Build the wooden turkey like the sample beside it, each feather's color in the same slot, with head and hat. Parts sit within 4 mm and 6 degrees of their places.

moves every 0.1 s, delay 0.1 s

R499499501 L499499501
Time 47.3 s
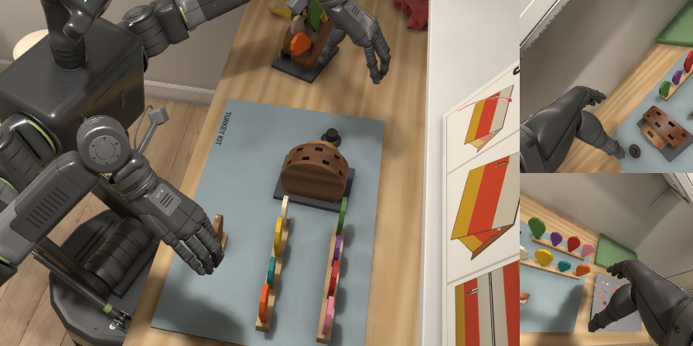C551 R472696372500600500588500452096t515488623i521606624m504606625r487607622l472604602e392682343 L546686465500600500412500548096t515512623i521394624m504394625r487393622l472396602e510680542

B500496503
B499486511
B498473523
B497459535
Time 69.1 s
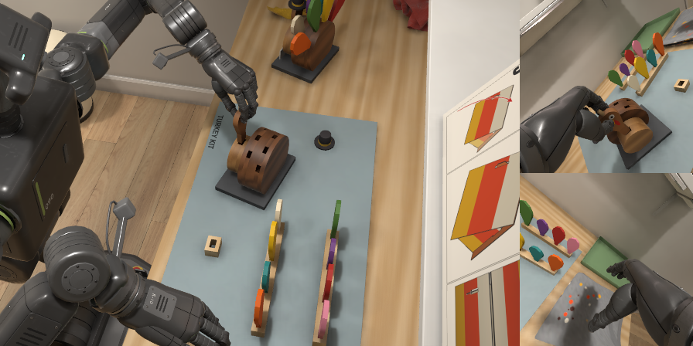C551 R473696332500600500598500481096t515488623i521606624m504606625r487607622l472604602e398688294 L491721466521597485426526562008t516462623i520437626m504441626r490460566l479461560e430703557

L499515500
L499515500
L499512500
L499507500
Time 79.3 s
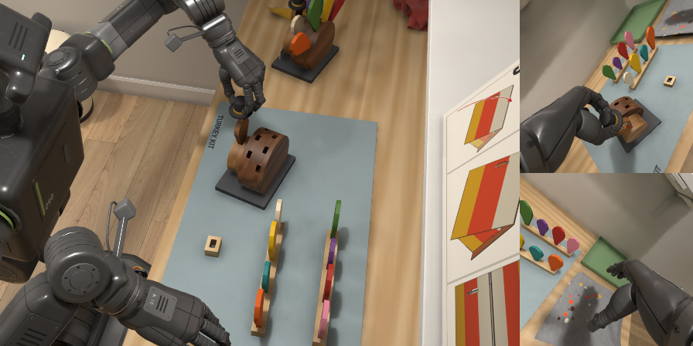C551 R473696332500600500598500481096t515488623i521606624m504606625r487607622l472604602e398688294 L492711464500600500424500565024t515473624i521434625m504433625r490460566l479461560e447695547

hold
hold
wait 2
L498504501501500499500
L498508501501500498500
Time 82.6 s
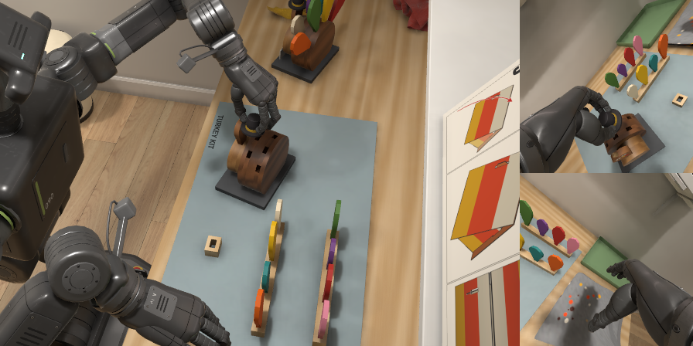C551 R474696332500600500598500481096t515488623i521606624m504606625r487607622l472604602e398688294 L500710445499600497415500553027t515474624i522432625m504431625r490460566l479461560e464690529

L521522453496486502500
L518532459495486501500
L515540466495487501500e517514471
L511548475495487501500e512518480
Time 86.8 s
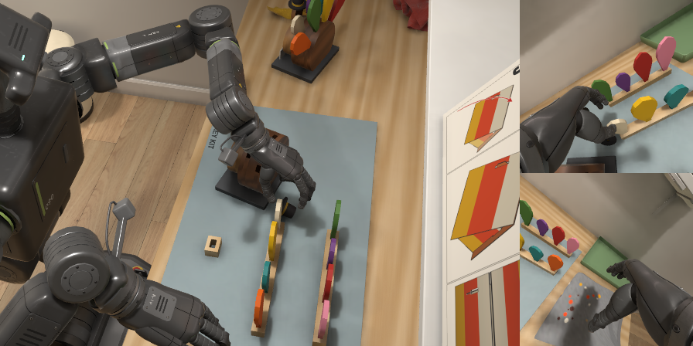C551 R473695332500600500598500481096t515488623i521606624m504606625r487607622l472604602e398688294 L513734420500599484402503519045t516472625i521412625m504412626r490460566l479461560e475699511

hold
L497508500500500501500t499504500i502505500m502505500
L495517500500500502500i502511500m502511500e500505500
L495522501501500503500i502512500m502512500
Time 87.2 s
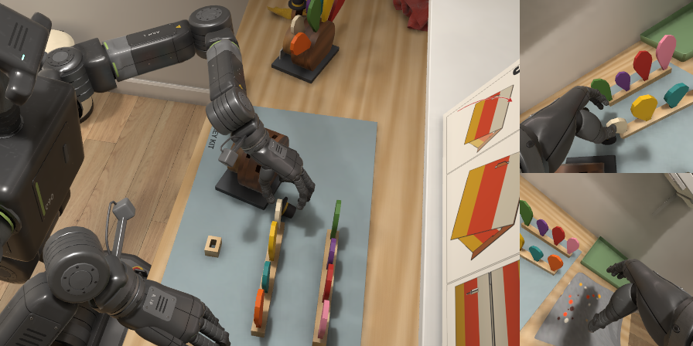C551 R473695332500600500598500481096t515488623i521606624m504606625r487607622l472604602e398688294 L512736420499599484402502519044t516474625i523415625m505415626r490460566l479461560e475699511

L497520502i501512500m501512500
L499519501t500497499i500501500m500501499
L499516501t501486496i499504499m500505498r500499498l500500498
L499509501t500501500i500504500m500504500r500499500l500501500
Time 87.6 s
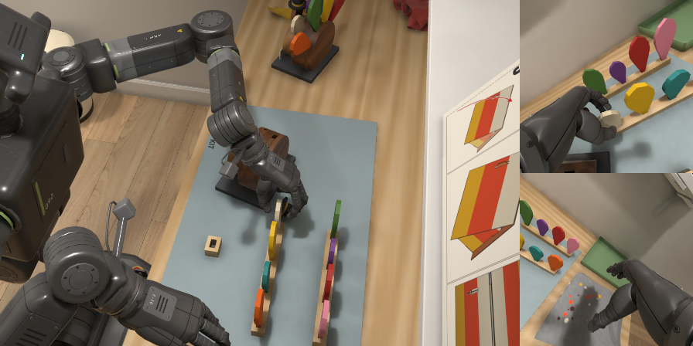C551 R473696332500600500598500481096t515488623i521606624m504606625r487607622l472604602e398688294 L511745420497599485402500520030t516471624i523426625m506426625r490460566l479461559e475704511

Lt500496499i500505500m500505500r500500499l500500499
Lt499508502i500500501m500500501r500500501l500500501
Li500501500m500501500
L500499501
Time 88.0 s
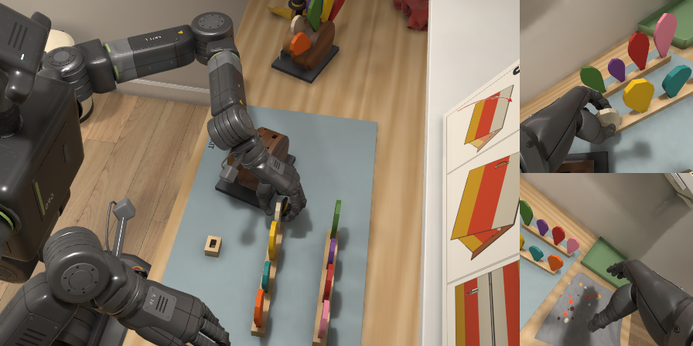C551 R473695332500600500598500481096t515488623i521606624m504606625r487607622l472604602e398688294 L511746420497599485402500519028t515472624i523429626m506430625r490460566l478461559e475704511

Lt500502500m500501500l501500500
hold
hold
Lt501488500i498507500m497508501
hold
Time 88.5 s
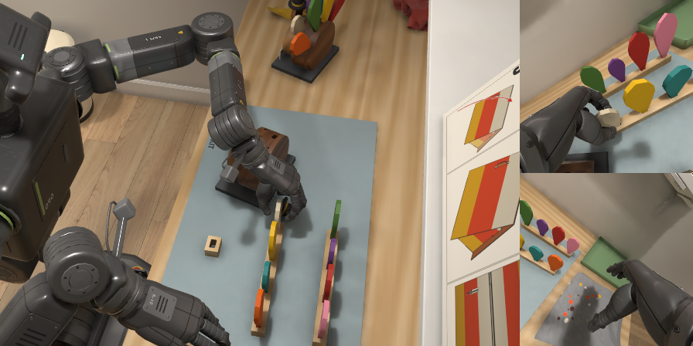C551 R473695332500600500598500481096t515488623i521606624m504606625r487607622l472604602e398688294 L511746420497599485402500519026t515473625i523432625m505433626r490460566l479461559e475704511

Li498507500m498509500
Li499507500m500506499
hold
Li500504500
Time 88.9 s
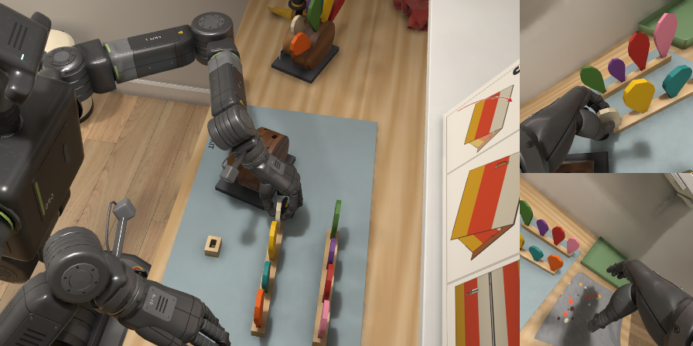C551 R473696332500600500598500481096t515488623i521606624m504606625r487607622l472604602e398688294 L511746420497599485402500519008t516464625i521440626m504442625r490460566l479461559e475704511

Lt500499500m500501500
Lt500498499i500503499
Lt500497499i500504499
Lt500496499i499505499
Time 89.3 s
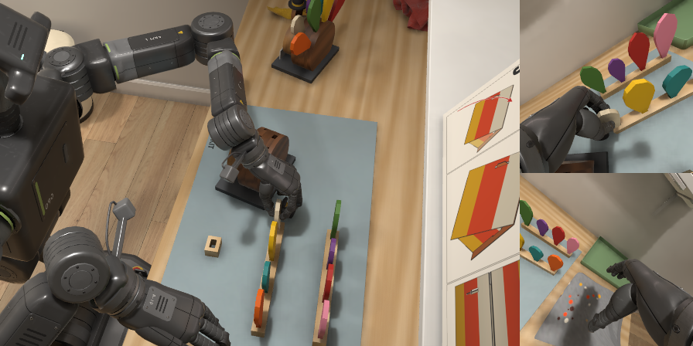C551 R473696332500600500598500481096t515488623i521606624m504606625r487607622l472604602e398688294 L511746420497599485402500519007t516464625i521443625m504442626r490460566l479461559e475704511

Lt499495498m500502499
Lm501502499
Lt500494498m501503499
L499496501
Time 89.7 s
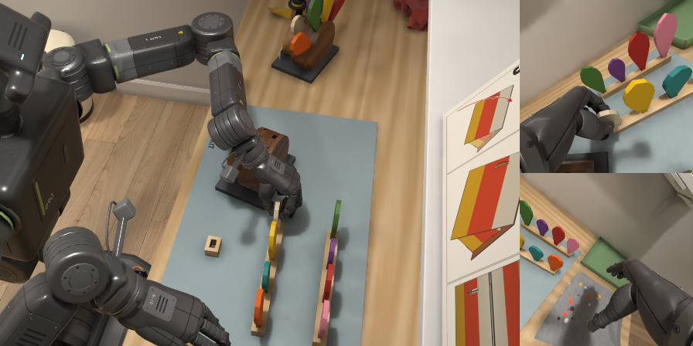C551 R473696332500600500598500481096t515488623i521606624m504606625r487607622l472604602e398688294 L511746420497599485402500519006t515464624i520444626m504443625r490460566l479461559e475704511

L499491501
L499484501
L499477501
L499469501502501499500
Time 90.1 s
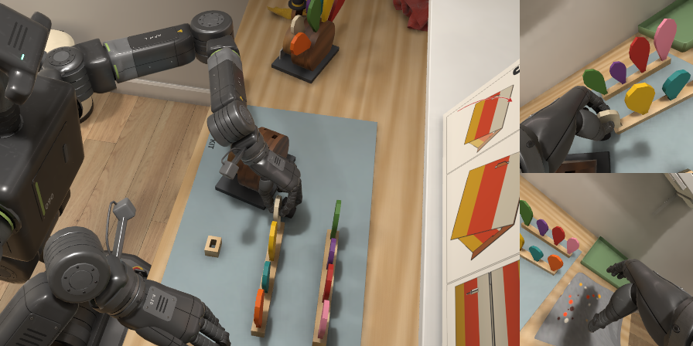C551 R473696332500600500598500481096t515488623i521606624m504606625r487607622l472604602e398688294 L511742420497599485402500519006t515464624i520444626m505443625r490460566l479461559e475703511

L498461500506503498500e501473492
L495456501511506498500
L493453502515508497500
L488456504517508496500
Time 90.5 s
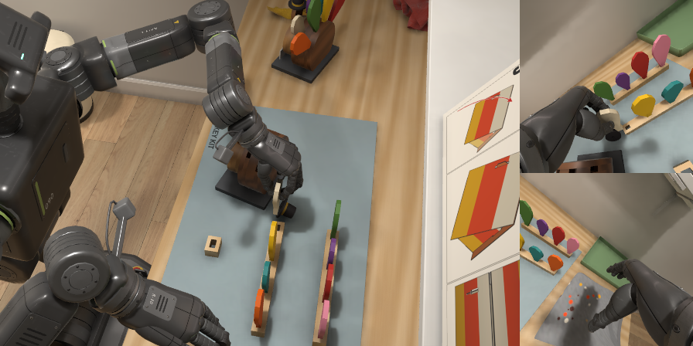C551 R473695332500600500598500481096t515488623i521606624m504606625r487607622l472604602e398688294 L510727420499600495403500525006t515464624i520444626m505443625r490460566l479461559e475693508

L483458507517508494500
L476464512517509494500
L470473517517509494500
L465485521517509493500e491478504
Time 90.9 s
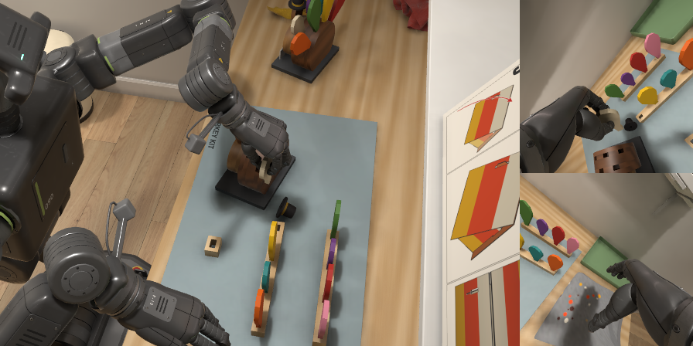C551 R473696332500600500598500481096t515488623i521606624m504606625r487607622l472604602e398688294 L503711424507598519407500536006t515464624i520444626m505443625r490460566l479461559e474681503

L463498524517509492500e490481509
L468510524514508493500e489483512
L476518523510505496500e491490513
L487517518505502498500
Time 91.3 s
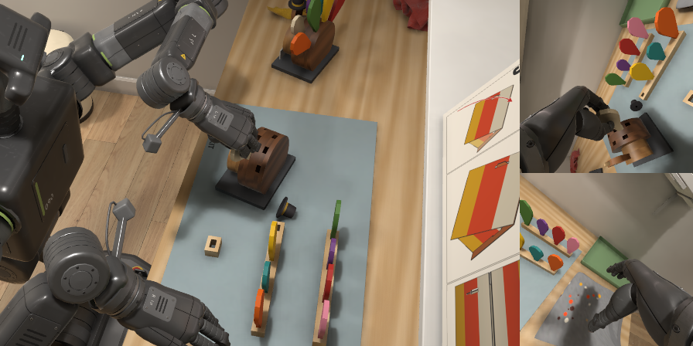C551 R473695332500600500598500481096t515488623i521606624m504606625r487607622l472604602e398688294 L490712435521590538412501547006t515464624i520444626m505443625r490460566l479461559e469672507

L495515513502501500500
L500509507
hold
hold
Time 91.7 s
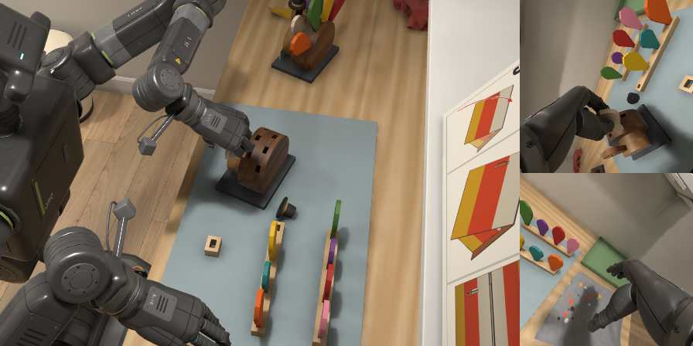C551 R473696332500600500598500481096t515488623i521606624m504606625r487607622l472604602e398688294 L489717439522589539412500548006t515464624i520444626m505443625r490460566l479461559e469674510

L499499501
hold
hold
L502502504498499497500
L505504506497499495500
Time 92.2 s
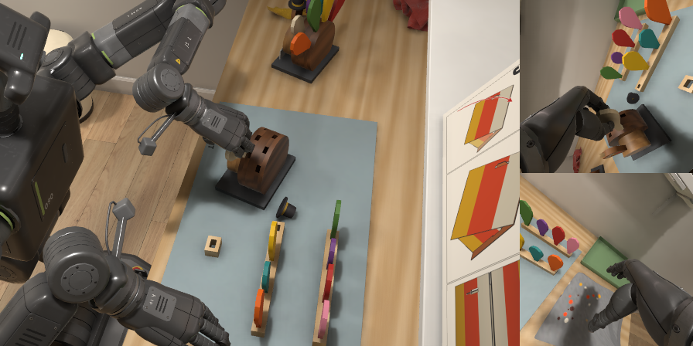C551 R473695332500600500598500481096t515488623i521606624m504606625r487607622l472604602e398688294 L489717439522589539412500548006t515464624i520444626m505443625r490460566l479461559e469674510

L504506508
L503507508
L503510508
L503512509
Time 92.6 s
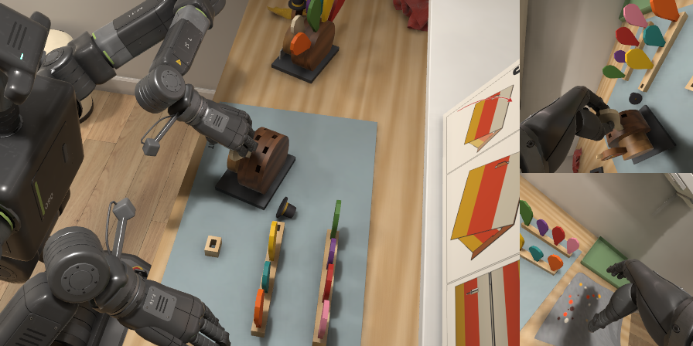C551 R473695332500600500598500481096t515488623i521606624m504606625r487607622l472604602e398688294 L491719441525589537412505547006t515464624i520444626m505443625r490460566l479461559e469676513

L503512509
L503510508
hold
hold
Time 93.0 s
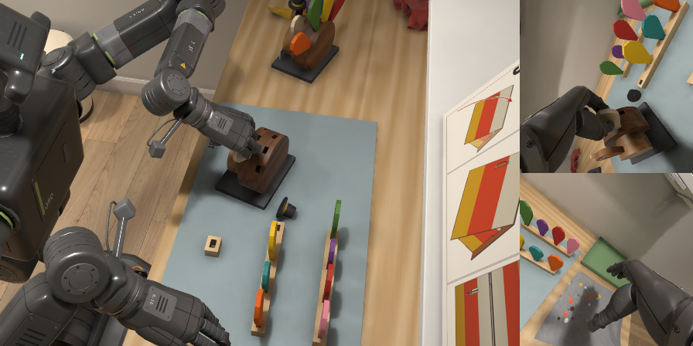C551 R473696332500600500598500481096t515488623i521606624m504606625r487607622l472604602e398688294 L493724444525589537412505547006t515464624i520444626m505443625r490460566l479461559e468680516

L499500501
hold
hold
Lt500499500i500499500m499500500
Lt500499500i500499500m499500500
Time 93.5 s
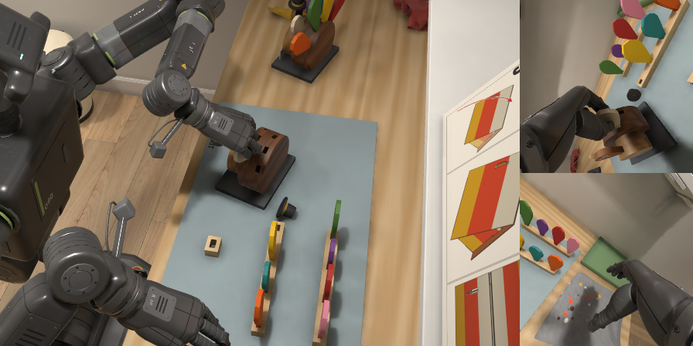C551 R473696332500600500598500481096t515488623i521606624m504606625r487607622l472604602e398688294 L493725444525589537412505547006t515464624i520444626m505443625r490460566l479461559e468680517

Lt500501500m500499500
Lt500501500m501499500
Lt500502500i500499500m501498500
Lt500502500i499498500m500497500
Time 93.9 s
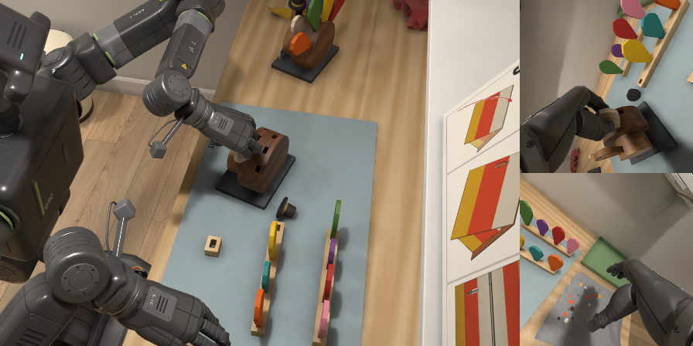C551 R473696332500600500598500481096t515488623i521606624m504606625r487607622l472604602e398688294 L493725444525589537412505547008t515465624i520442626m504442625r490460566l479461559e468680517

Lt500505500i499493500m500494500
Lt500511500i501488500m500489500
Lt500515500i503484500m501485500
hold
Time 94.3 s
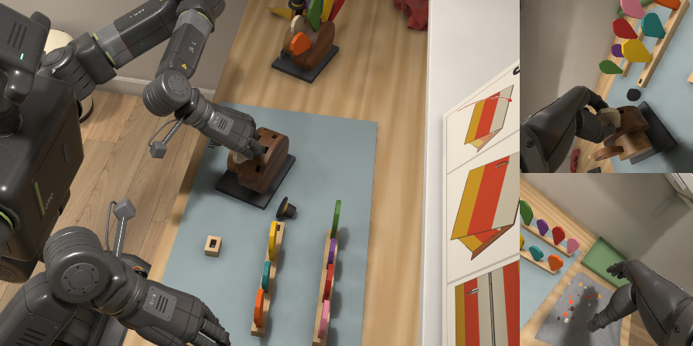C551 R473695332500600500598500481096t515488623i521606624m504606625r487607622l472604602e398688294 L493725444525589537412505547026t515474624i520433626m505433625r490460566l479461559e468680517

Lm501494500
Li501498500m501498500
hold
hold
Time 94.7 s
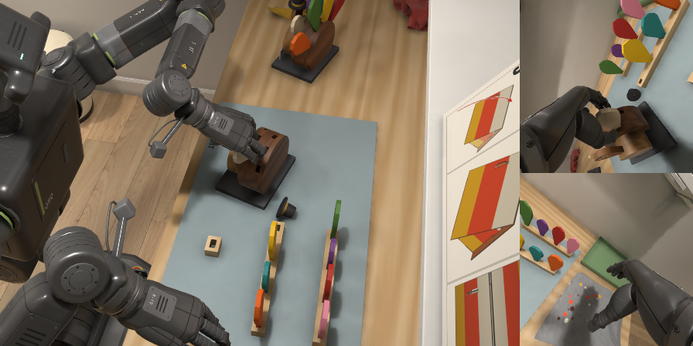C551 R473695332500600500598500481096t515488623i521606624m504606625r487607622l472604602e398688294 L493725444525589537412505547044t514483624i523424626m506424625r490460566l479461559e468680517

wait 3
L499497500
L498495499
L496491496
L495487493499500500500
L493478488498503500500e499488494
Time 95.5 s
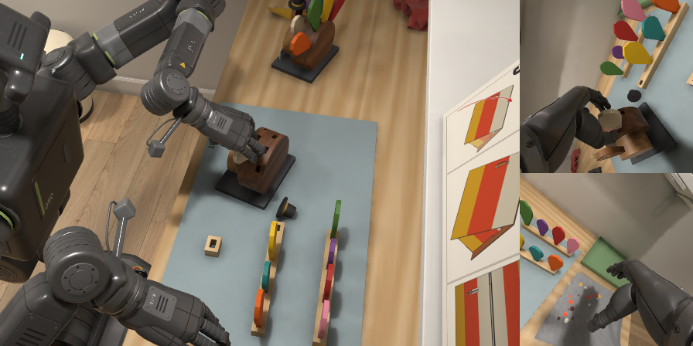C551 R473695332500600500598500481096t515488623i521606624m504606625r487607622l472604602e398688294 L492722442525589537412505548044t514483624i523424626m506424625r490460566l479461559e469678515

L492469484496507501500e496485497
L492461481494512502500e493485503
L495456480492516503500
L501454482491517504500
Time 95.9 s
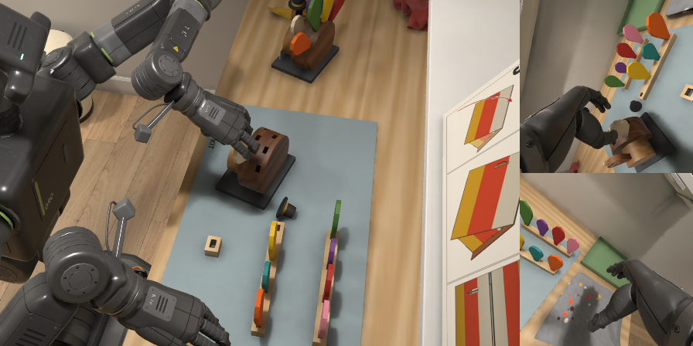C551 R473696332500600500598500481096t515488623i521606624m504606625r487607622l472604602e398688294 L489708434527592526420507560044t514483624i523424626m506424625r490460566l479461559e466673515

L509454485491517504500
L520458490491517505500
L530465495492517505500
L540477502492517505500
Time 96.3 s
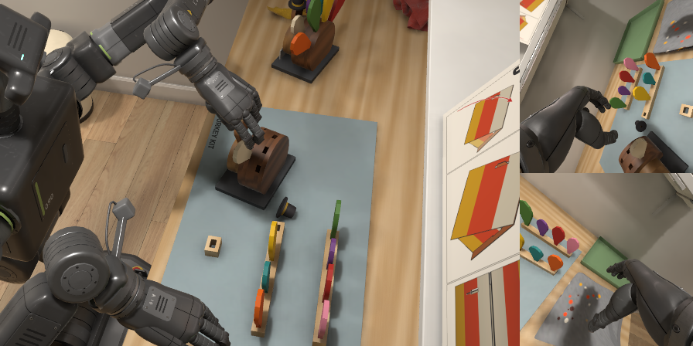C551 R473695332500600500598500481096t515488623i521606624m504606625r487607622l472604602e398688294 L495693429526596511434509574044t514483624i523424626m506424625r490460566l479461559e466673516

L545489508493517505500
L547505513493517506500e506525507
L544517515493517506500e506526505
L538528515493517507500
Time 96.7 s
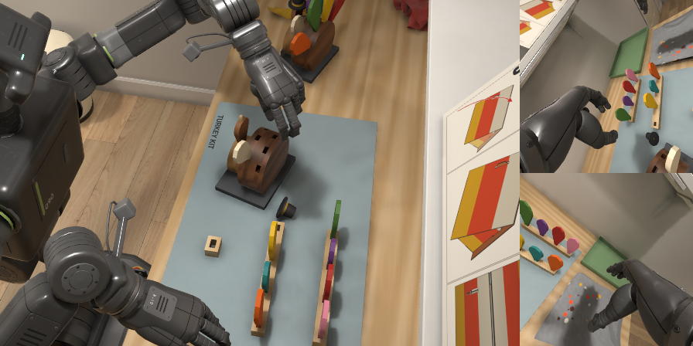C551 R473695332500600500598500481096t515488623i521606624m504606625r487607622l472604602e398688294 L515692432517598494454513588044t514483624i523424626m506424625r490460566l479461559e468683519

L532536513494517507500
L525542510495517507500
L519545508496517507500
L512548506496518507500
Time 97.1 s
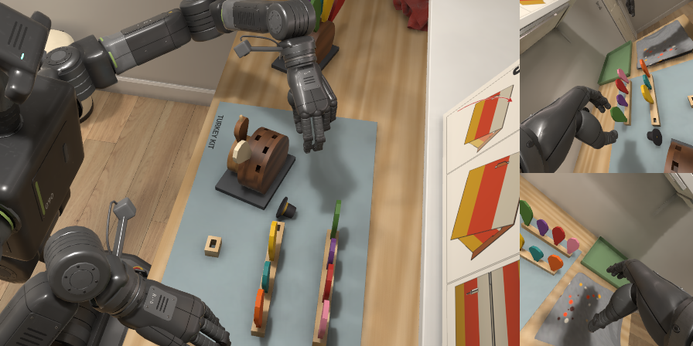C551 R473696332500600500598500481096t515488623i521606624m504606625r487607622l472604602e398688294 L525708435503599484475516595044t514483624i523424626m506424625r490460566l479461559e472697517

L508549504496518508500
L503549502496517508500e507525486
L499549500497517509500
L495549499498517509500
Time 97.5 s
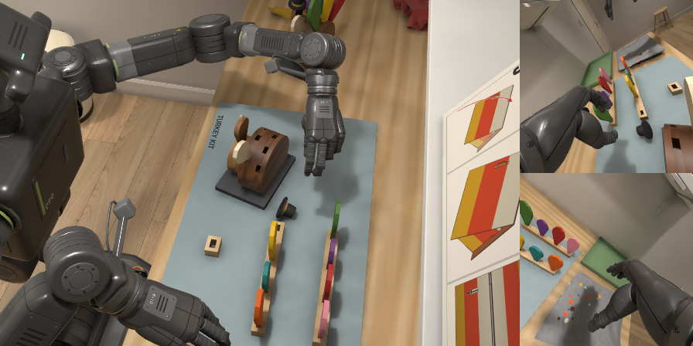C551 R473696332500600500598500481096t515488623i521606624m504606625r487607622l472604602e398688294 L527728436487597480497520598044t514483624i523424626m506424625r490460566l479461559e475708512

L493549497499517509500
L491546496499516508500
L489542495499515507500
L490532496500511505500
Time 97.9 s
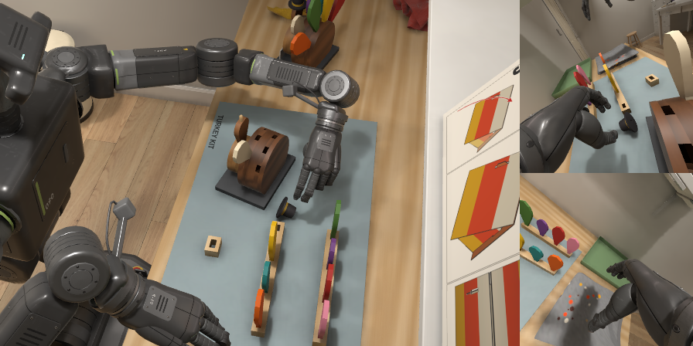C551 R473696332500600500598500481096t515488623i521606624m504606625r487607622l472604602e398688294 L523748434471594483517522596044t514483624i523424626m506424625r490460566l479461559e477717501

L492523496500507504500
L495512498
hold
hold
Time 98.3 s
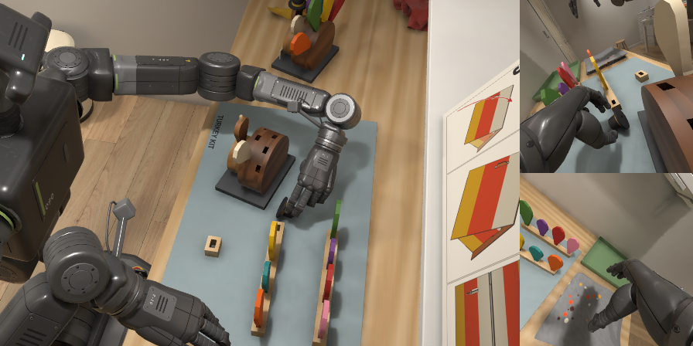C551 R473695332500600500598500481096t515488623i521606624m504606625r487607622l472604602e398688294 L521754433467593485522523595044t514483624i523424626m506424625r490460566l479461559e478720497

hold
hold
L497505500e500499501
L495511500501500499500
L494513500
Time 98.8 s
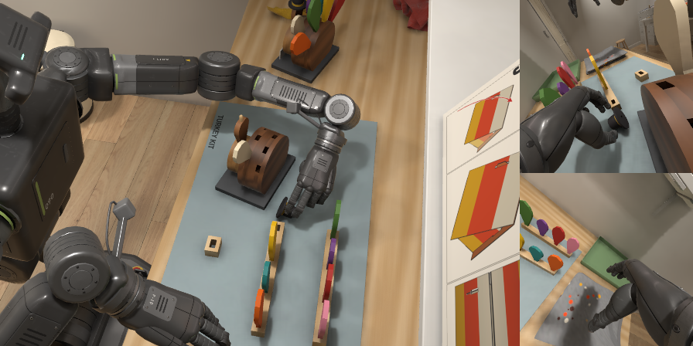C551 R473695332500600500598500481096t515488623i521606624m504606625r487607622l472604602e397688294 L520756433467593485522523595044t514483624i523424626m506424625r490460566l479461559e477720498

L495511499
L496509499
L496507499
hold
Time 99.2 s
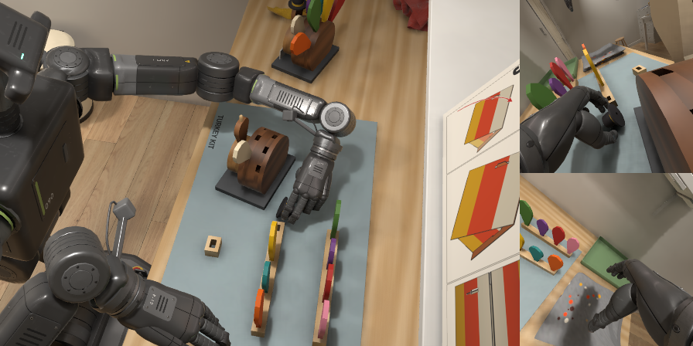C551 R473696332500600500598500481096t515488623i521606624m504606625r487607622l472604602e397688294 L519761432468594486522522595044t514483624i523424626m506424625r490460566l479461559e477723499

hold
L499500501t501500500
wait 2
Li498506500m498508500
Lt502489500i498509500m498510500
Lt502486500
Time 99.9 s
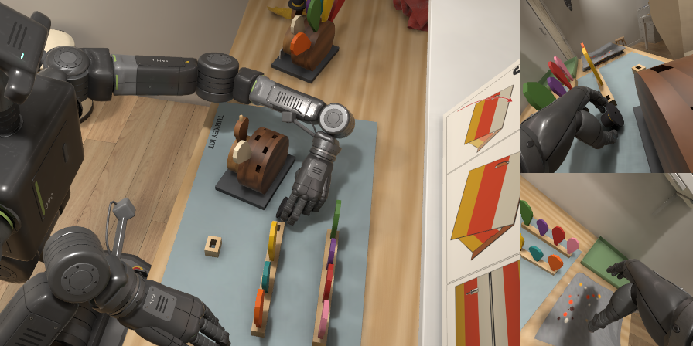C551 R473695332500600500598500481096t515488623i521606624m504606625r487607622l472604602e397688294 L519761432468594486522522595040t515482624i522427626m505428626r490460566l479461559e477723499

hold
Lt501493500m500502500
Lt501494499i499503499m499504499
Li499504498m499505498
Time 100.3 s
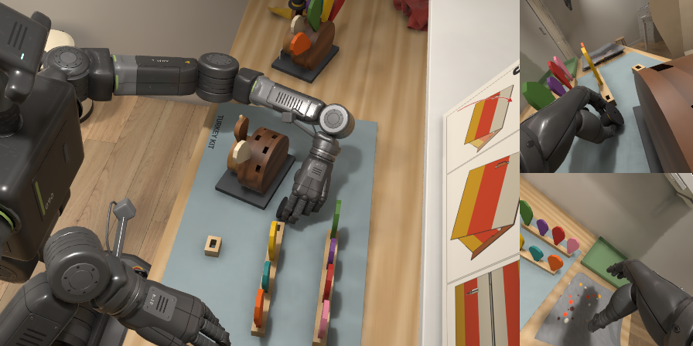C551 R473696332500600500598500481096t515488623i521606624m504606625r487607622l472604602e397688294 L519761432468594486522522595026t517472625i521431626m504432626r490460566l479461559e477723499

Lm499507497
Li500506498m500507497
Lm501506498
Li501506499m502505499
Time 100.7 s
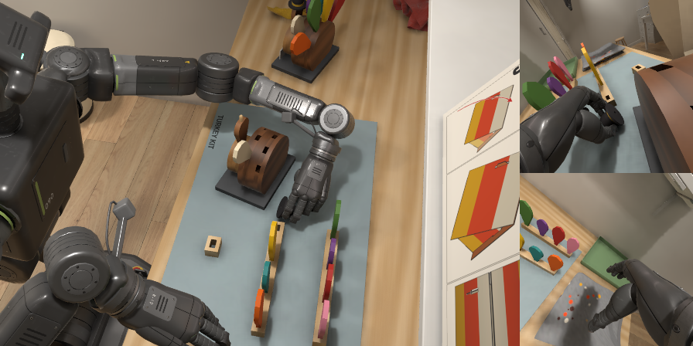C551 R473695332500600500598500481096t515488623i521606624m504606625r487607622l472604602e397688294 L519761432468594486522522595025t518473625i520433625m503435625r490460566l479461559e477723499

hold
hold
L499495501
L499491501
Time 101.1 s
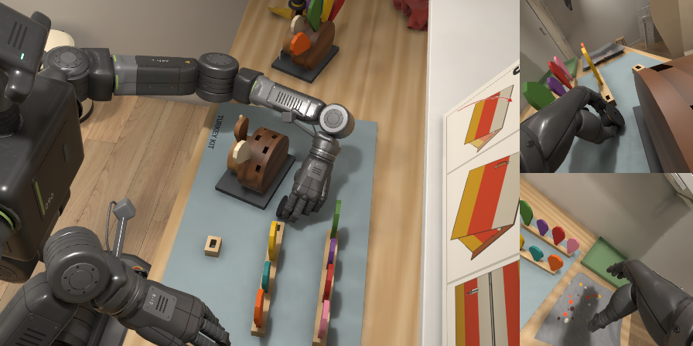C551 R473695332500600500598500481096t515488623i521606624m504606625r487607622l472604602e397688294 L519761432468594486522522595025t518475625i521434625m505436625r490460566l479461559e477723499

L499486501
L499482501
L499476501
L499471501500501499500
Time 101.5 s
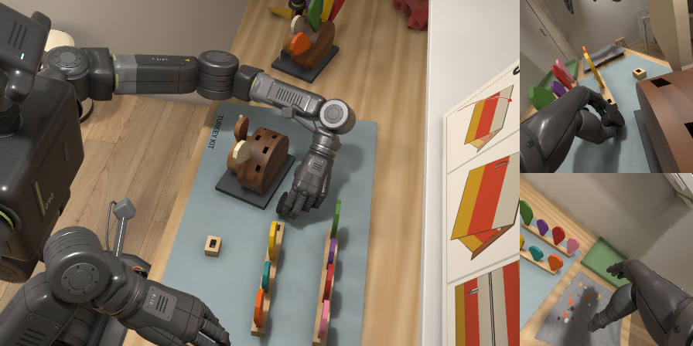C551 R473695332500600500598500481096t515488623i521606624m504606625r487607622l472604602e397688294 L519756433468594486522522595025t518475625i522434625m505436625r490460566l479461559e477720500

L498466501499503495500
L498463501498506489500
L497462502497507485500e500481511
L496463502496508483500e499481512
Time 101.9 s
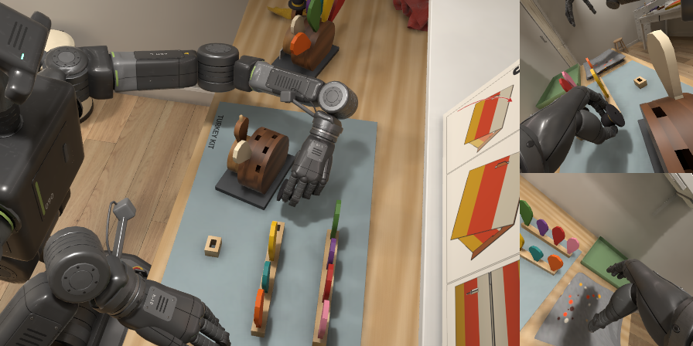C551 R473696332500600500598500481096t515488623i521606624m504606625r487607622l472604602e397688294 L519744433474595486527521594025t518475625i522434625m505436625r490460566l479461559e477716502

L495463503496509483500e498482512
L494463504495509483500
L494464505495509483500
L494464505494509483500
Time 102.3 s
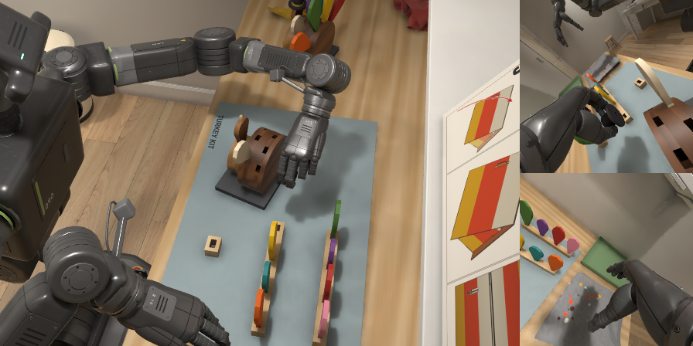C551 R473696332500600500598500481096t515488623i521606624m504606625r487607622l472604602e398688294 L518730433495598482543518589025t518475625i522434625m505436625r490460566l479461559e476709507

L494464506493509483500
L493465507493509484500
L492465509492509484500
L492466509492509484500e494492513
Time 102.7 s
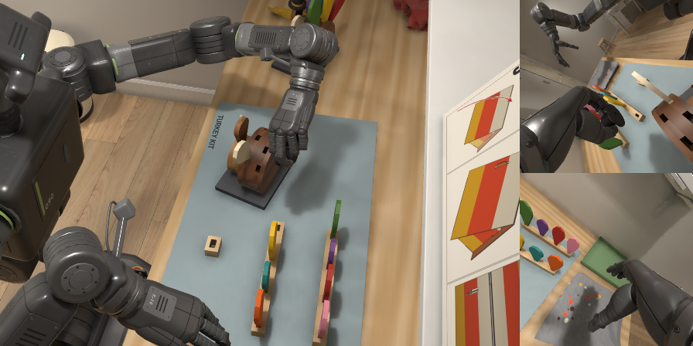C551 R473695332500600500598500481096t515488623i521606624m504606625r487607622l472604602e398688294 L517715435516595473558513581025t518475625i522434625m505436625r490460566l479461559e475705512

L491466510491509484500e493492515
L490466511490509485500e493493514
L489467513490509485500
L489468515489509485500
